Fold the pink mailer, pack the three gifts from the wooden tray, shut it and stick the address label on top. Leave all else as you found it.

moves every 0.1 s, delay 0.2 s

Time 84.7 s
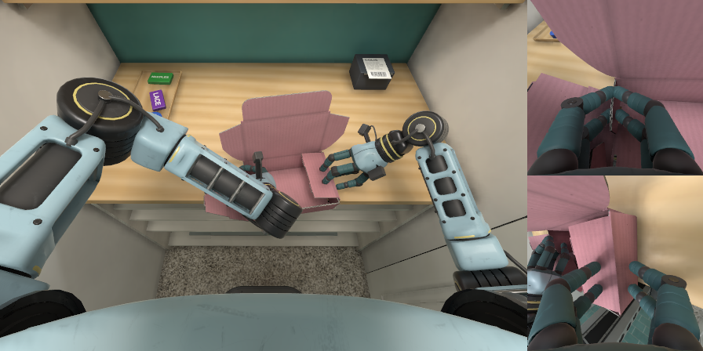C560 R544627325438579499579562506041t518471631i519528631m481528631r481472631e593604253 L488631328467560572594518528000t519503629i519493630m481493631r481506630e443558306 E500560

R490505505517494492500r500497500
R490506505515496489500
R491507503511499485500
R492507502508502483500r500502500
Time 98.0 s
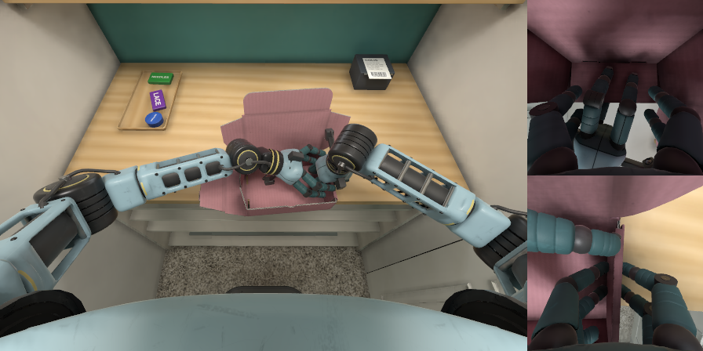C560 R542636329504596527599492514010t519486630i519511627m481508630r481482629e601591269 L537628327588547508491500600088t519552631i519448632m481448631r481551631e421590288 E500560

R499502499r501502499 L500513499
Rr501502499 L500514499
Rr501502500 L500514499
Rr501502500
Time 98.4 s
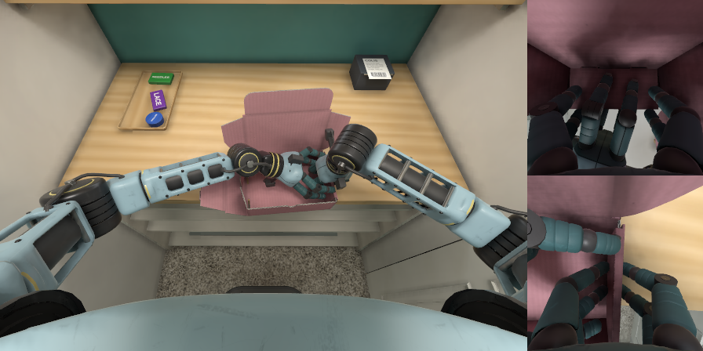C560 R543637330505596527599491513010t519486630i519512628m481509630r481483628e601591270 L538630328589544508491500600088t519552631i519448632m481448631r481552631e423592288 E500560

Rr501502500 L500514500m500500501
Rr501502499
Rr501502499
Rr501501499 Lm500501501
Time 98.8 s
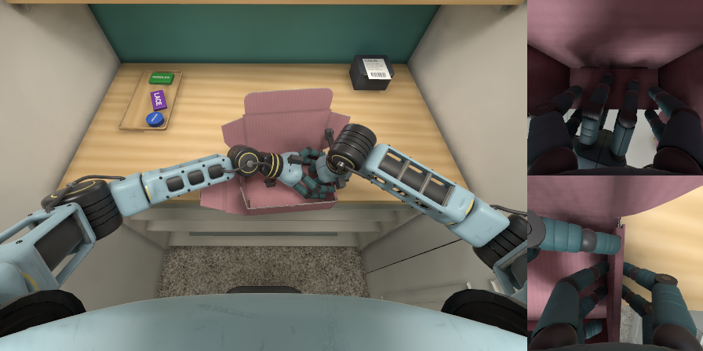C560 R543637330505596527599491513010t519486630i519512628m481509630r481483629e601591270 L538630328590544508491500600088t519552631i519448632m481448631r481552631e423592288 E500560

Rr501501500
Rr501501500
R500503500r501502500 L500515499
Rr501502500 L500516499
Rr501502500
R500503500r501501500 Lm500501501
Rr502501499 Lr500499501
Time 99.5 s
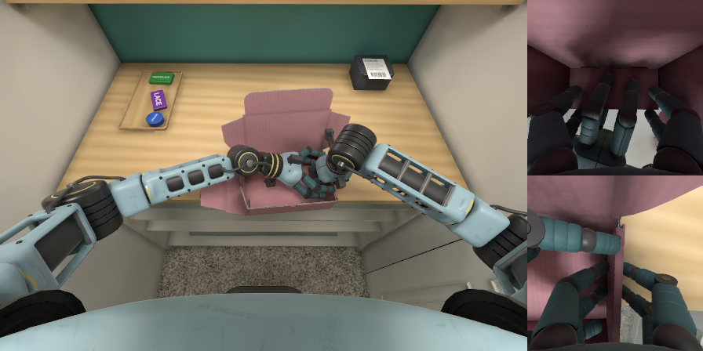C560 R543637330505596527599491513010t519486630i519512628m481509630r481483629e601591270 L538630328590543508491500600088t519552631i519448632m481448631r481552631e423593288 E500560

Rr502501499
Rr502501499
R500503500r502502500
Rr502501500
Rr502501500
Rr502501500 Lr500498500
R501501501m501496498r502501500
Rm501496498r502501500 Lm500500501
Rr502502500 Lr500498501
Rm501496499r502502500
